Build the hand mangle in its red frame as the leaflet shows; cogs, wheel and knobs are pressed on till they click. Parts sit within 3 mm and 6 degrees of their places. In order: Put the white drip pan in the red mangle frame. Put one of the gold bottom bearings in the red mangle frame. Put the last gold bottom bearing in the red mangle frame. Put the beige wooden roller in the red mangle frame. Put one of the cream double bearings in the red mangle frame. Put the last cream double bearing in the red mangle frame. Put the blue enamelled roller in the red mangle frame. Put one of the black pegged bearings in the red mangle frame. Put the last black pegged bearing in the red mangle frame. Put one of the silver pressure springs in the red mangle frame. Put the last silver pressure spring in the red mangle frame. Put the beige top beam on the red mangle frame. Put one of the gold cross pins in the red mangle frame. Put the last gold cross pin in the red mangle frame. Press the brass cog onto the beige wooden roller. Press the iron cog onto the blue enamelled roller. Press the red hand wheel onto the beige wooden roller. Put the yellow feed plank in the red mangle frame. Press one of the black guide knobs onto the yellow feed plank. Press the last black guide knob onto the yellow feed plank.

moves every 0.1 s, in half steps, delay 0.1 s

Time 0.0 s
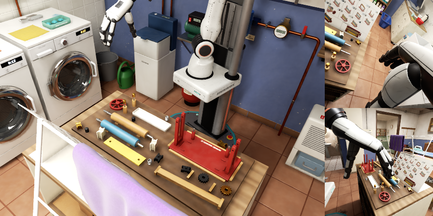C540 R449656566501600500423500436136t521485675i530648677m506649678r482650673l460647646e574591601

hold
R500504500
R500518500e500518500
R502534501e500536500
R502546501e500544500
R500548500e500542500
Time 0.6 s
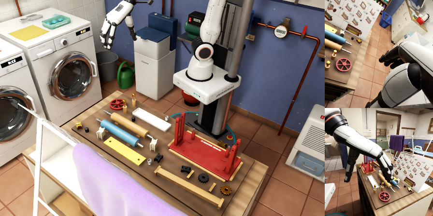C540 R449662567501600500423500436136t521485675i530648677m506649678r482650673l460647646e574597601

R500548500e500540500
R500540500e500540500
R502536501e500542500
R502530501e500542500
R500518500e500530500
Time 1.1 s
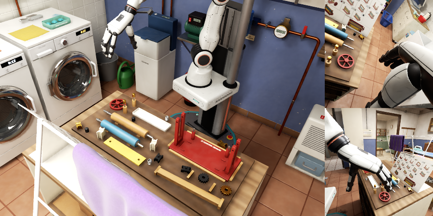C540 R449674567501600500423501436136t521485675i530648677m506649678r482650673l460647646e574608601

hold
hold
hold
hold
hold
B499506500
